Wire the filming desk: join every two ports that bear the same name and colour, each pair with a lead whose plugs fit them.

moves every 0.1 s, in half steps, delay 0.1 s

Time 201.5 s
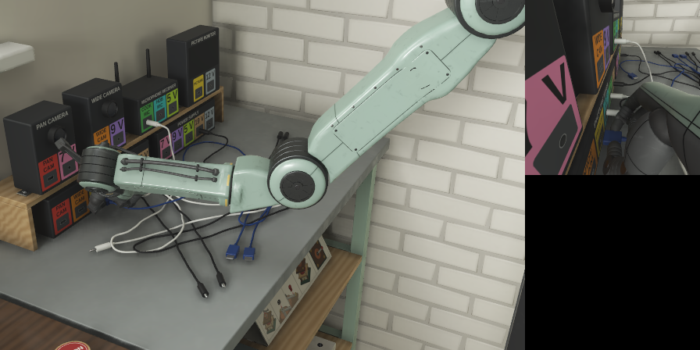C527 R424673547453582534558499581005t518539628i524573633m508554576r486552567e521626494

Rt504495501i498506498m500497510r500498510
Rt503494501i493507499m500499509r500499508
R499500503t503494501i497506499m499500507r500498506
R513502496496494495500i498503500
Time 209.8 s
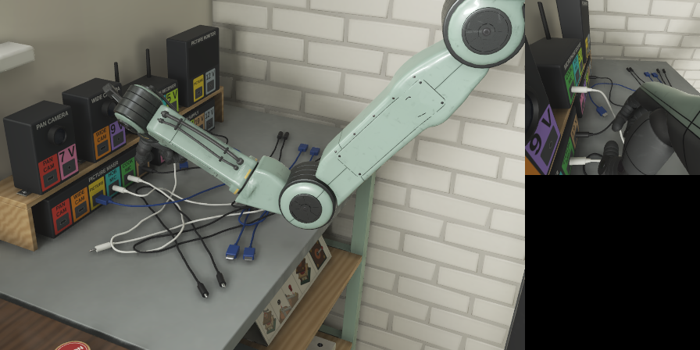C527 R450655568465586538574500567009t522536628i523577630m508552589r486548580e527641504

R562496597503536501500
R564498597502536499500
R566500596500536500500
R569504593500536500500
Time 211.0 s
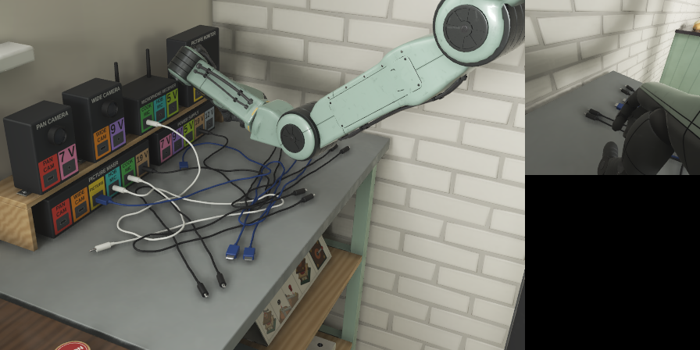C527 R499659630504585553600500492010t522535629i523577630m508552590r486549580e529625541

R570528533500512500500
R553528514
R534520501502502499500
R516510497
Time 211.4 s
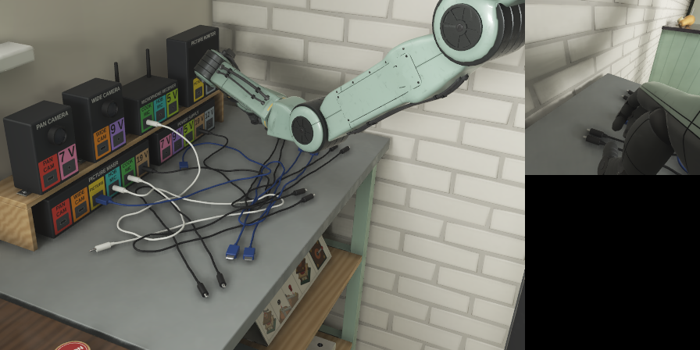C527 R515666638510585551598500481010t522535629i523577630m508552590r486549580e535626546

hold
hold
R501506508497500492500
R502512518496500487500
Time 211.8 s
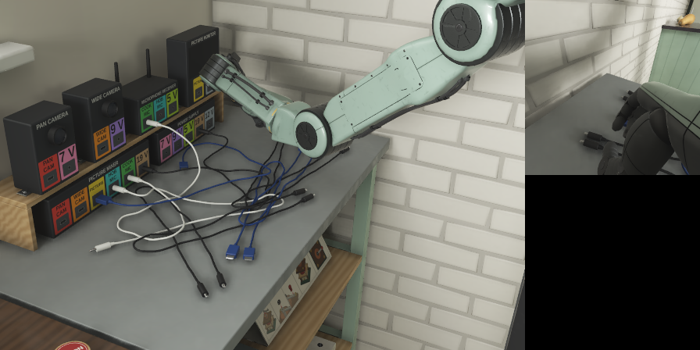C527 R517667638510585552598500480010t522535629i523577630m508552590r486549580e536628546

R501516523497500484500
R502518525497500486500
R502520525499498490500
R501522521498498494500
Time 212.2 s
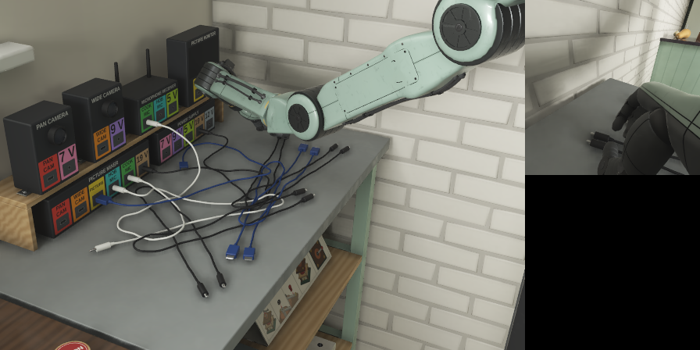C527 R518671642520584550597489480010t522535629i523577630m508552590r486549580e532619551

R501524516499500498500
R500524513
R500520506500500500500
R498514501500498500500
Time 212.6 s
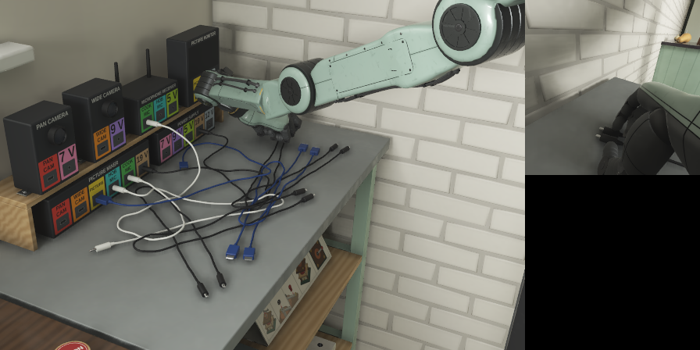C527 R518676646522584550597486481010t522535629i523577630m508552590r486549580e528607557

R494514500499494503500
R489512499499490503500i500501502
R487512500499488503500
R484512501499484504500i499502503
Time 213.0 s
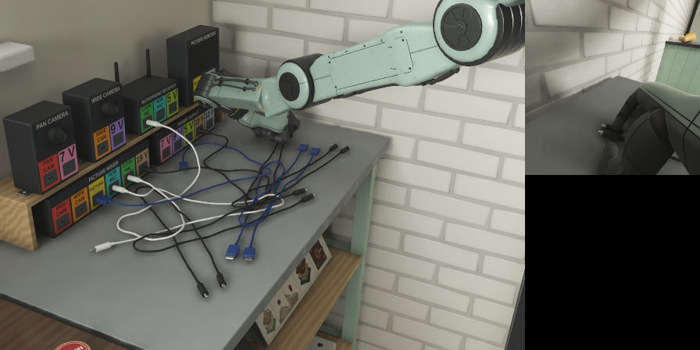C527 R517676646520584551598486485010t522535629i524576629m508552590r486549580e528609556

R479514501500478506500
R477516499499476509500
R478516497500476513500i499503504
R479518494499478515500i498503504
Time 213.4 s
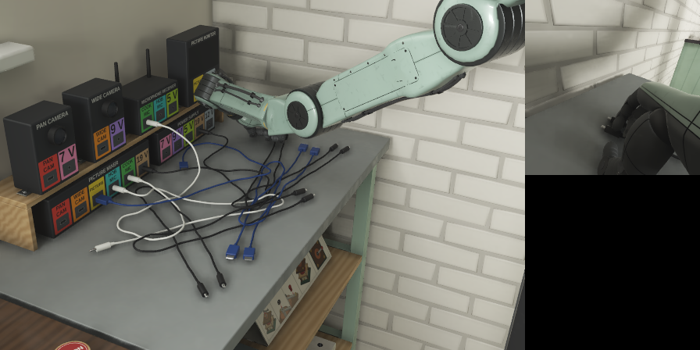C527 R512676647509585553600490499009t522535629i524576629m508552590r486549580e532621550

R481518494499480515500i498503504
R492522496499486509500i498504504
R501522497i498504504
R506524498
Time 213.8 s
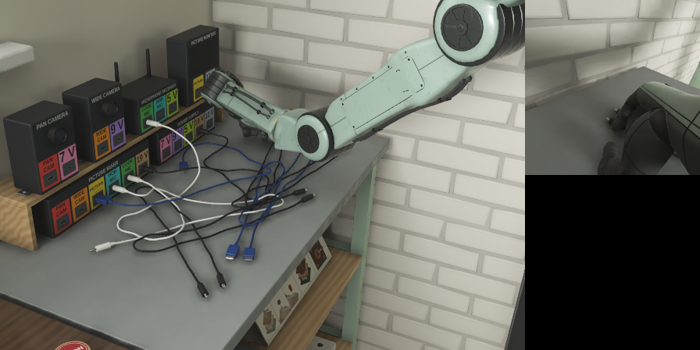C527 R508676646495585553599499512009t522535629i524576630m508552590r486549580e537629544

R506524498497500503500i498505504
hold
hold
R504516499i498507504
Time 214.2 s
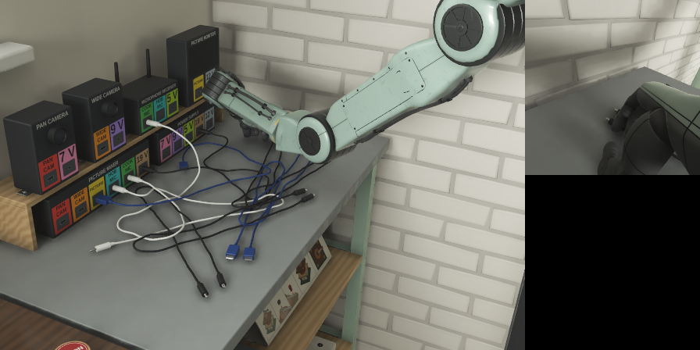C527 R508676646494584553599499513009t522535629i524575630m508552590r486549580e538630544

R504506499
R502496499i498507503
R503482497i498506502
R506460479i499503500
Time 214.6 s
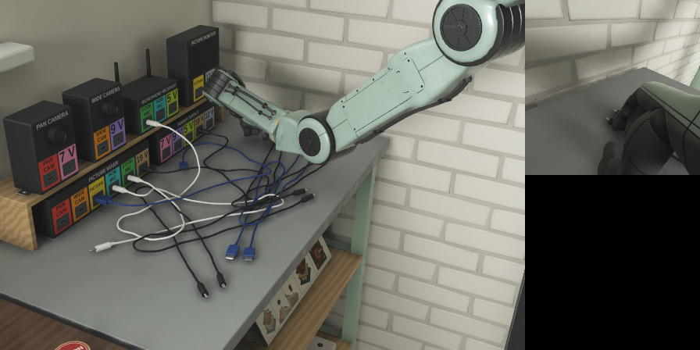C527 R508675646494585552599499513011t522535629i523579633m508552590r486549580e538630544

R508446461i501497497
R508464460i501495497
R504490469
R501502485
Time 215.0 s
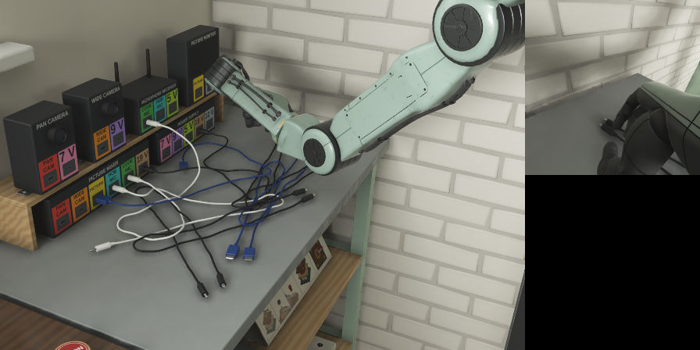C527 R510667640493585552599500513012t522535629i523580632m508552590r486549580e540635540

R501502496
hold
hold
R503492501497490499500
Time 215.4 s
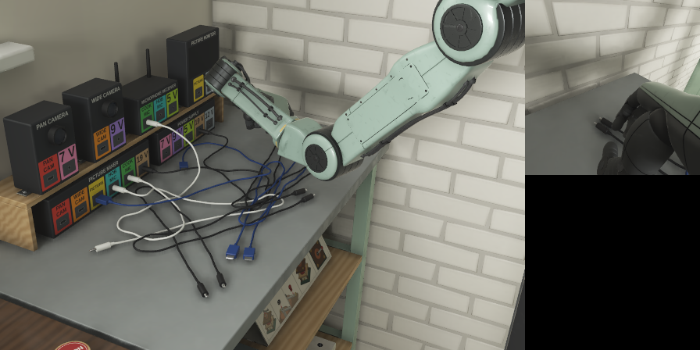C527 R510667638493585552599500513011t523535629i523578631m508552590r486549580e541636538

R503486503494478500500
R506486506491462499500
R509490508488448496500
R509492508485440492500
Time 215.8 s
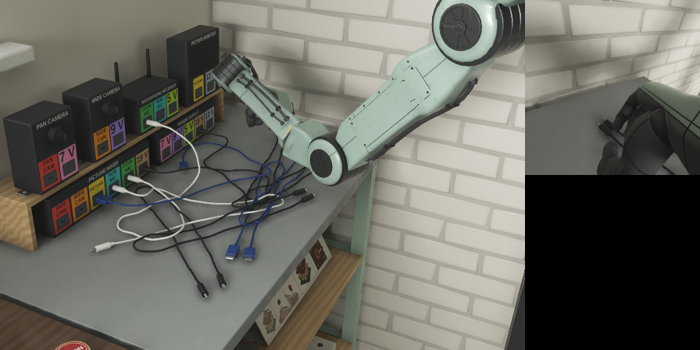C527 R510665639486587547596500529011t523535629i523578631m508552590r486549580e545639536

R509492508486438490500
R509494509488436489500
R508496510488434489500
R508496510489434487500
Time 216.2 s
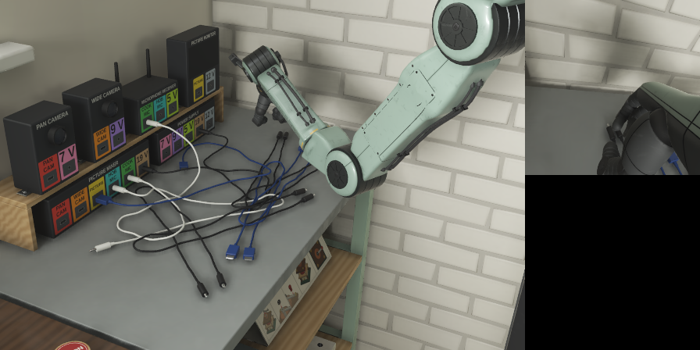C527 R512663640475593527572499570011t523535629i523578631m508552590r486549580e553644535

R508496510491434484500
R507498508492434484500
R508498510495434485500
R506496511499434484500
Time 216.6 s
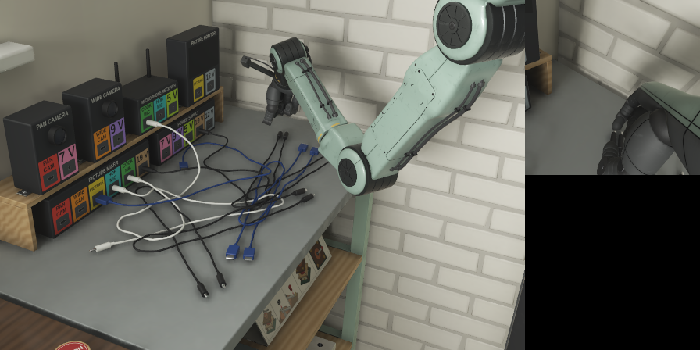C527 R513663641477597507529500596011t523535629i523578631m508552590r486549580e559644538

R506498511501436483500
R507500508501436483500
R507500508503434482500
R505498509507434483500
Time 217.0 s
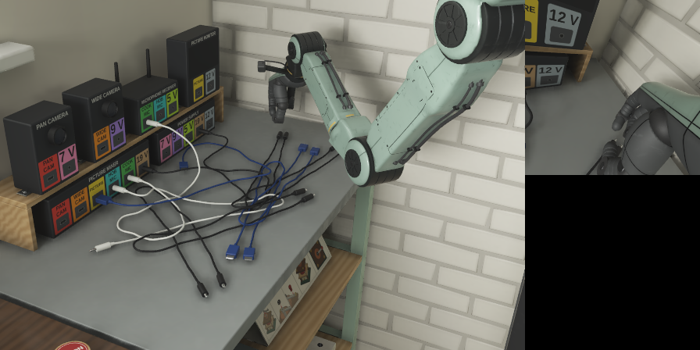C527 R515663643490599498480500598011t523535629i523578631m508552590r486549580e563642543

R505500509508436485500
R505502509510434486500
R505502509513434487500
R506502506513436489500
